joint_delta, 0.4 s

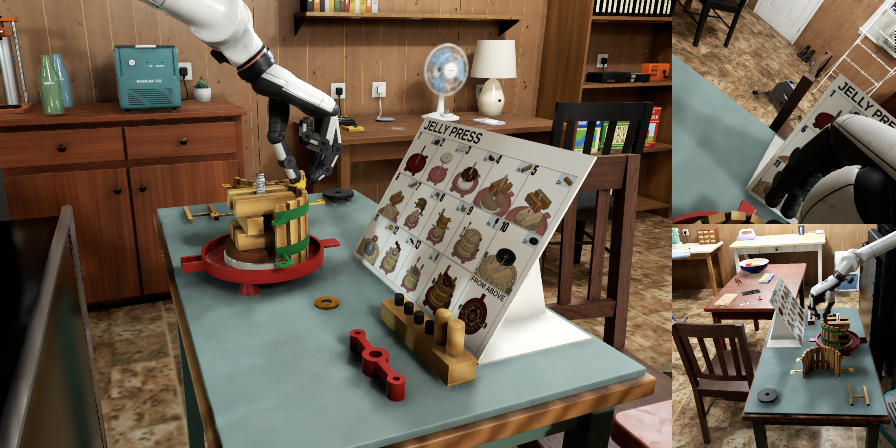R joints 10 1 115 -3 31 -16, 625 -67 191, 2 -1 -100, 100 -9 2, 11, tips 22 50 175, 33 82 178, 10 82 178, -14 59 80, -31 59 73. Torso joints 400. Base. Camera 225 -959 414, 44 84 -31, 89 -46 0

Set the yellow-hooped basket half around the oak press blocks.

R501497495496511498501t500500501i500501500m499501500r500498511l501498507 B500500500
